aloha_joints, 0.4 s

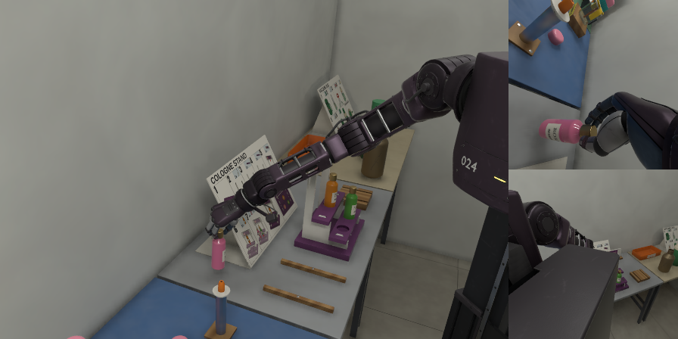R joints -6 53 -13 69 35 -19 -12, 405 -523 150, 9 -46 -89, 98 19 1, 17, tips 13 21 104, 20 50 105, 5 52 105, -8 34 51, -17 33 46. Torso joints 909. Base. Camera 696 457 816, -33 -84 -42, -94 35 4
[-0.097, 0.929, -0.224, 1.211, 0.614, -0.330, -0.201, 0.21, 0.013, 0.021, 0.104, 0.020, 0.050, 0.105, 0.005, 0.052, 0.105, -0.008, 0.034, 0.051, -0.017, 0.033, 0.046, 0.909, 0.000, 0.000, 0.000]

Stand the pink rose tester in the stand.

[-0.469, 0.977, 0.186, 1.656, 0.460, -0.633, 0.054, 0.03, 0.013, 0.029, 0.102, 0.019, 0.047, 0.104, 0.005, 0.047, 0.103, -0.008, 0.035, 0.048, -0.018, 0.035, 0.044, 0.909, 0.000, 0.000, 0.000]
